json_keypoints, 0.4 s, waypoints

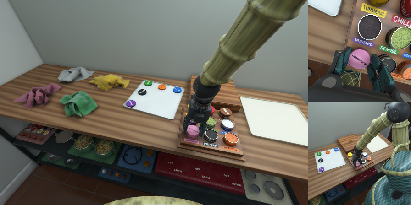R 521 -167 890, 0 0 -100, -21 -98 0, 55. Base. Head 1 41. Camera 134 2 1382, 75 2 -66, 2 -100 0
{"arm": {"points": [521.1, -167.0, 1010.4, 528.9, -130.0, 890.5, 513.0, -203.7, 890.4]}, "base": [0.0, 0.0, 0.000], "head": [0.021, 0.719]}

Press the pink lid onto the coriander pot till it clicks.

{"arm": {"points": [521.5, -167.0, 1000.4, 527.9, -134.3, 880.5, 513.9, -199.3, 880.4]}, "base": [-0.1, 0.0, 0.000]}
